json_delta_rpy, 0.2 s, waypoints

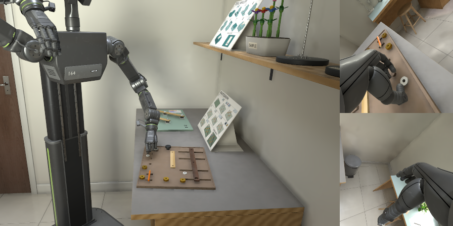R 453 -306 581, 0 0 -100, 100 0 0, 81, tips 13 -10 103, 18 89 104, 3 90 105, -11 90 102, -24 88 86. L 338 216 29, 0 0 -100, -67 74 0, 17, tips 14 -19 91, 14 -59 92, 5 -37 62, -9 -34 55, -18 -33 50. Base. Camera 1264 -676 657, -63 72 -30, 74 67 3

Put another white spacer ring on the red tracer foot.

{"right": {"position": {"x": -0.1, "y": -0.1, "z": 0.0}}, "left": {"position": {"x": -1.0, "y": 0.4, "z": -23.5}, "rotation": {"roll": 0.1, "pitch": -0.1, "yaw": 0.0}, "thumb": {"thumb_x": 0.0, "thumb_y": 0.2, "thumb_z": 0.0}, "middle": {"middle_x": 0.0, "middle_y": -0.1, "middle_z": -0.7}, "ring": {"ring_x": 0.0, "ring_y": 0.0, "ring_z": -0.1}, "little": {"little_x": 0.4, "little_y": 0.1, "little_z": -0.6}}, "base": {"forward": -0.2, "left": -0.1, "turn_left": 0.0}}
